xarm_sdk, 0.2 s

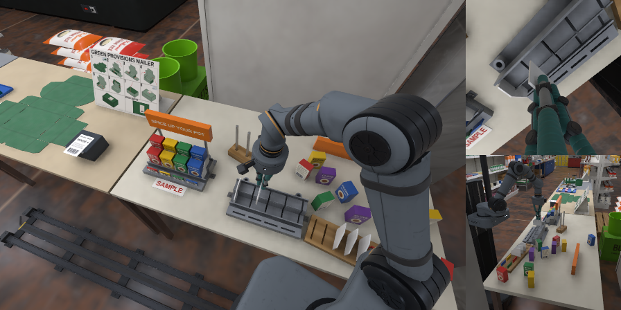R 357 303 168, 0 0 -100, 21 -98 0, 9. Base. Camera 3 208 817, 50 31 -81, 52 -85 0
arm.set_servo_cartesian([357.0, 302.8, 167.8, 179.8, -0.1, 12.0])
arm.set_gripper_position(58)
base.move(0.0, 0.0, 0.0)

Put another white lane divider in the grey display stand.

arm.set_servo_cartesian([355.3, 322.8, 156.1, 180.1, -0.1, 12.2])
arm.set_gripper_position(46)
